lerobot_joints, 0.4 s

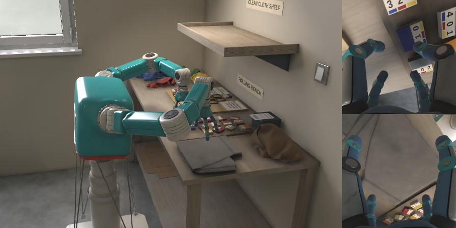R joints 87 80 -56 112 108 -102 -35, 419 -316 956, 0 1 -100, 0 100 1, 126, tips 0 -73 123, 72 0 123, 0 72 123, -72 0 123. L joints 100 47 -79 99 -79 86 6, 465 117 872, 0 -1 -100, 40 -92 1, 60, tips 0 37 123, 37 0 124, 0 -37 123, -37 0 124. Torso joints 297. Base. Camera -99 -1661 1623, 25 89 -38, 96 -27 1
{"right_j1.pos": 87.1, "right_j2.pos": 80.4, "right_j3.pos": -55.6, "right_j4.pos": 112.1, "right_j5.pos": 108.0, "right_j6.pos": -102.0, "right_j7.pos": -35.2, "right_grip.pos": 100, "right_thumb_x.pos": 0.0, "right_thumb_y.pos": -72.5, "right_thumb_z.pos": 123.2, "right_index_x.pos": 72.4, "right_index_y.pos": 0.0, "right_index_z.pos": 123.3, "right_middle_x.pos": 0.0, "right_middle_y.pos": 72.4, "right_middle_z.pos": 123.3, "right_ring_x.pos": -72.4, "right_ring_y.pos": 0.0, "right_ring_z.pos": 123.3, "left_j1.pos": 100.3, "left_j2.pos": 47.2, "left_j3.pos": -78.6, "left_j4.pos": 99.3, "left_j5.pos": -78.5, "left_j6.pos": 86.2, "left_j7.pos": 6.1, "left_grip.pos": 48, "left_thumb_x.pos": 0.0, "left_thumb_y.pos": 36.8, "left_thumb_z.pos": 123.2, "left_index_x.pos": 37.0, "left_index_y.pos": 0.0, "left_index_z.pos": 123.6, "left_middle_x.pos": 0.0, "left_middle_y.pos": -36.6, "left_middle_z.pos": 123.1, "left_ring_x.pos": -37.0, "left_ring_y.pos": 0.0, "left_ring_z.pos": 123.6, "t1.pos": 297.0, "forward.pos": 0.0, "left.pos": 0.0, "turn_left.pos": 0.0}

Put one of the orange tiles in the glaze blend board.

{"right_j1.pos": 87.2, "right_j2.pos": 80.4, "right_j3.pos": -55.6, "right_j4.pos": 112.1, "right_j5.pos": 108.0, "right_j6.pos": -102.0, "right_j7.pos": -35.2, "right_grip.pos": 100, "right_thumb_x.pos": 0.0, "right_thumb_y.pos": -72.5, "right_thumb_z.pos": 123.2, "right_index_x.pos": 72.3, "right_index_y.pos": 0.0, "right_index_z.pos": 123.3, "right_middle_x.pos": 0.0, "right_middle_y.pos": 72.3, "right_middle_z.pos": 123.3, "right_ring_x.pos": -72.3, "right_ring_y.pos": 0.0, "right_ring_z.pos": 123.3, "left_j1.pos": 104.5, "left_j2.pos": 36.9, "left_j3.pos": -79.9, "left_j4.pos": 98.1, "left_j5.pos": -77.5, "left_j6.pos": 84.6, "left_j7.pos": 24.7, "left_grip.pos": 48, "left_thumb_x.pos": 0.0, "left_thumb_y.pos": 36.5, "left_thumb_z.pos": 123.2, "left_index_x.pos": 37.2, "left_index_y.pos": 0.0, "left_index_z.pos": 123.6, "left_middle_x.pos": 0.0, "left_middle_y.pos": -36.6, "left_middle_z.pos": 123.1, "left_ring_x.pos": -37.2, "left_ring_y.pos": 0.0, "left_ring_z.pos": 123.6, "t1.pos": 296.6, "forward.pos": 0.0, "left.pos": 0.0, "turn_left.pos": 0.0}
